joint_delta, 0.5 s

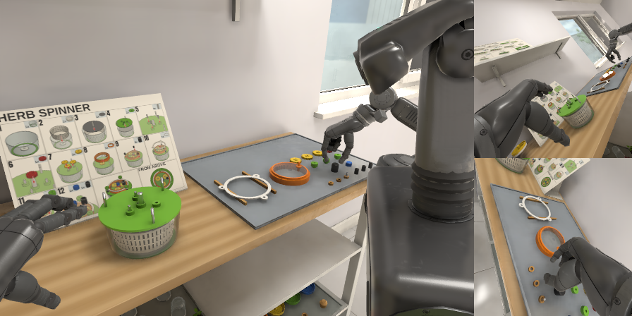R joints 108 138 -72 118 112 -79 -24, 187 -544 86, 2 0 -100, 99 10 2, 15, tips 15 26 124, 15 69 125, 6 43 74, -10 40 66, -21 39 59. L joints 122 65 -111 98 7 48 89, 502 157 182, 15 -75 -64, -12 63 -77, 96, tips 15 12 123, 21 -106 124, 4 -106 125, -13 -107 122, -28 -104 102. Torso joints 176. Base. Camera 182 385 467, 30 -86 -40, -94 -34 2

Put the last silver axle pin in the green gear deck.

R523525460391499464363499t500500500i500500500m500500499r500500500l500500499 B500500500
